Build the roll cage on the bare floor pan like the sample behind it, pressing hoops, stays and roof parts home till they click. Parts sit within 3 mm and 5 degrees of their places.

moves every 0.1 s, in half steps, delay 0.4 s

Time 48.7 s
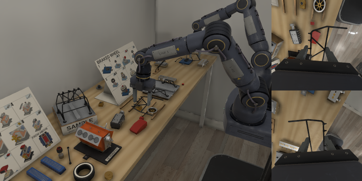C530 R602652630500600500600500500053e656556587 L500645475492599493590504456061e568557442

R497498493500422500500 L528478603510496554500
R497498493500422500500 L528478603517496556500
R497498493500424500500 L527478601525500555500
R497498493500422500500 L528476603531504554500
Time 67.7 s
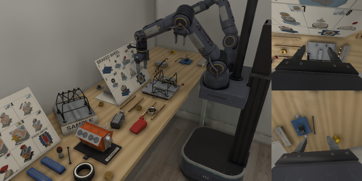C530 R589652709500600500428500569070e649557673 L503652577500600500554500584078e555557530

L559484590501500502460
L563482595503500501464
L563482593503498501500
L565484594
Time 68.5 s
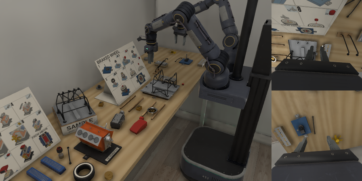C530 R589652708500600500428500569070e649557673 L521647605498600501553500585022e557555541

L563492595e504518568
L559506590503498501500e508522570
L553520580e510524570
L533534549501500502500e501522549
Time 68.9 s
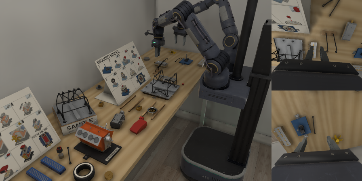C530 R589652709500600500428500569070e649557673 L534644625498600502553499585022e559556553

L512540514
L501530497
L498518496
hold
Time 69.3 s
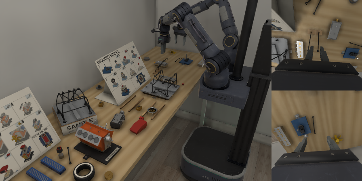C530 R589652709500600500428500569070e649557673 L546647643497600503552499585022e561560568

hold
hold
hold
hold
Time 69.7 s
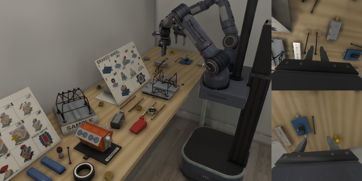C530 R589652709500600500428500569070e649557673 L546652644497600503552499585022e560562571

L500500494
hold
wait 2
L501524497
L503548497500502500500
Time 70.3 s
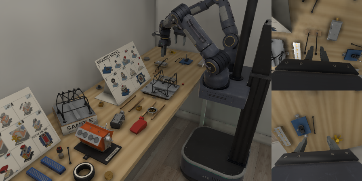C530 R589652709500600500428500569070e649557673 L546653644497600503552499585022e560562571

L503554497
L503546497498502501500
L501538497
L501532497
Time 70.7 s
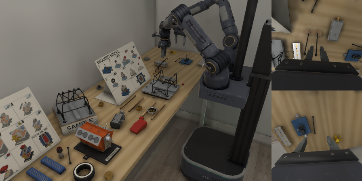C530 R589652709500600500428500569070e649557673 L546656644497600503553499585022e559563571

L501520497
hold
hold
L501498497502500499478
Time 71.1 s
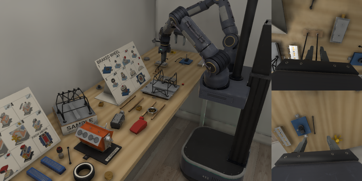C530 R589652709500600500428500569070e649557673 L546666644496600502554500584022e558567575

hold
hold
hold
hold
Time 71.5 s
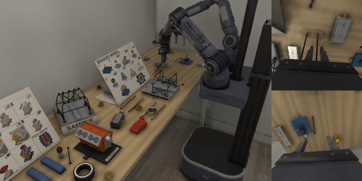C530 R589652709500600500428500569070e649557673 L546668644497600502554500584022e557568576

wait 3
L501480497
L501458497
L500430496
L498412490
